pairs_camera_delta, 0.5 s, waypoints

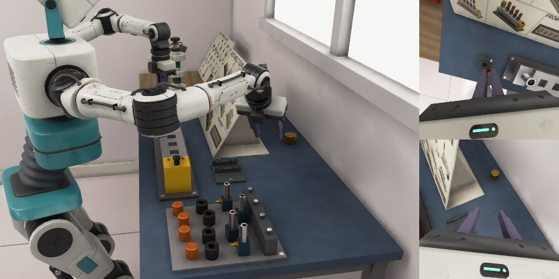R 173 -16 1211, 25 52 82, 91 17 -39, 56. L -169 -133 1515, 1 91 42, 56 34 -75, 11. Base. Camera 627, -1 -90 -43

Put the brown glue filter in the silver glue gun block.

R: position x=+0 y=+0 z=+0 | L: position x=+28 y=-14 z=-138 rotation rx=+0.4 ry=+0.0 rz=+0.2 grip=-10 | base forward=+0 left=+0 turn_left=+0.0
